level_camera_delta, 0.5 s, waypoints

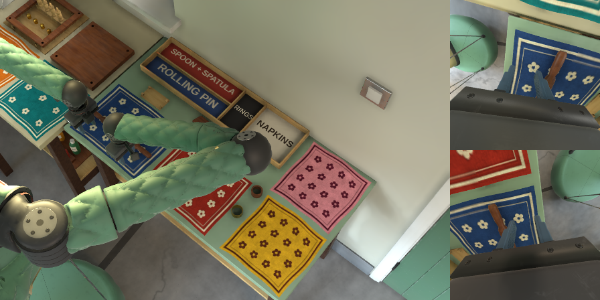R -332 1756 907, 0 100 0, -64 0 -77, 39. L -487 1769 1037, 0 100 0, 65 0 76, 40. Base. Camera 1809, 0 88 47, 100 0 0

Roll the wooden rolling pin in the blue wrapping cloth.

R495526498500500500500 L492513500500500500500 B500500500
